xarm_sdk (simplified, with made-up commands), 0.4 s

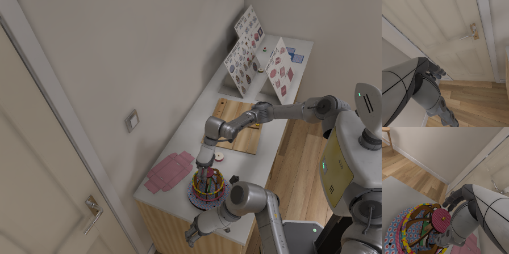R 595 -136 193, 1 -1 -100, 44 90 0, 67, tips 12 9 134, 26 93 136, 6 92 135, -11 45 65. L 569 250 414, 0 0 -100, -96 -29 0, 104, tips 9 10 133, 25 -112 135, 6 -113 135, -11 -113 131. Base. Camera 531 625 1310, 11 -68 -73, -99 -8 -7
right.set_servo_cartesian([594.8, -135.9, 192.6, -179.8, 0.5, 153.6])
right.set_gripper_position(551)
right.move_thumb(11.7, 8.8, 133.8)
right.move_index(25.8, 92.6, 135.7)
right.move_middle(6.3, 91.9, 135.4)
right.move_ring(-10.6, 45.2, 64.5)
left.set_servo_cartesian([569.1, 249.7, 414.1, 179.9, -0.2, -72.9])
left.set_gripper_position(850)
left.move_thumb(8.8, 9.9, 133.1)
left.move_index(24.9, -112.4, 134.9)
left.move_middle(6.5, -112.6, 135.3)
left.move_ring(-11.3, -113.2, 131.3)
base.move(0.0, 0.0, 0.0)

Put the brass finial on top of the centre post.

right.set_servo_cartesian([595.0, -135.5, 195.3, -179.8, 0.5, 153.6])
right.set_gripper_position(553)
right.move_thumb(11.7, 9.3, 133.9)
right.move_index(25.7, 93.1, 135.6)
right.move_middle(6.2, 92.4, 135.4)
right.move_ring(-10.6, 43.2, 71.1)
left.set_servo_cartesian([568.9, 249.6, 414.1, 179.8, -0.1, -72.9])
base.move(-0.2, 0.1, 0.0)
